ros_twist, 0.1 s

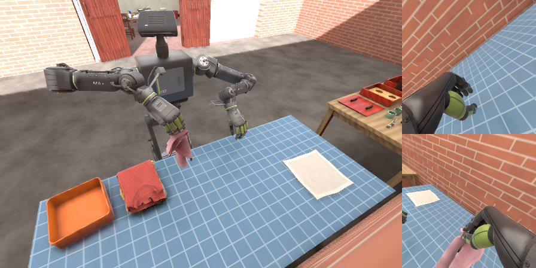R 515 -102 1165, 5 37 -93, 94 30 18, 0, tips 16 37 125, 21 52 126, 3 49 124, -13 47 121, -28 49 109. L 448 222 932, 17 0 -99, -98 -2 -17, 26, tips 15 -26 124, 21 -67 125, 4 -68 125, -13 -68 121, -28 -70 109. Base. Camera 1012 -266 1607, -66 33 -68, 45 90 0

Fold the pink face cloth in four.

right_twist: {linear: {x: 0.000, y: 0.000, z: 0.000}, angular: {x: 0.00, y: 0.00, z: 0.00}}
right_gripper: {position: 0.000}
right_thumb: {thumb_x: 0.000, thumb_y: 0.000, thumb_z: 0.000}
right_index: {index_x: 0.000, index_y: 0.000, index_z: 0.000}
right_middle: {middle_x: 0.000, middle_y: 0.000, middle_z: 0.000}
right_ring: {ring_x: 0.000, ring_y: 0.000, ring_z: 0.000}
right_little: {little_x: 0.000, little_y: 0.000, little_z: 0.000}
left_twist: {linear: {x: 0.000, y: 0.000, z: 0.000}, angular: {x: 0.00, y: 0.00, z: 0.00}}
left_gripper: {position: 0.026}
left_thumb: {thumb_x: 0.000, thumb_y: 0.000, thumb_z: 0.000}
left_index: {index_x: 0.000, index_y: 0.000, index_z: 0.000}
left_middle: {middle_x: 0.000, middle_y: 0.000, middle_z: 0.000}
left_ring: {ring_x: 0.000, ring_y: 0.000, ring_z: 0.000}
left_little: {little_x: 0.000, little_y: 0.000, little_z: 0.000}
cmd_vel: {linear: {x: 0.006, y: 0.186}, angular: {z: 0.00}}
